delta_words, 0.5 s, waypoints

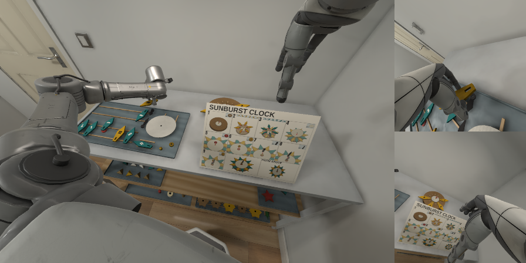R 173 154 276, 0 100 0, 44 0 90, 104, tips 9 -10 133, 25 112 135, 7 113 135, -11 113 131. L -275 543 697, -10 99 -9, 69 0 -73, 16, tips 16 -28 122, 18 -72 124, 7 -48 70, -11 -46 62. Base. Head 26 49. Camera 1479, 0 76 65, 100 0 0

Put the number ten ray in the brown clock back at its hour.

R right 0 tipaway 0t500500500i500500500r500500500 L right 140 away 30 cw 34 tipright 1 close 15t501495498i501506498m500500500r500500500 B500500500
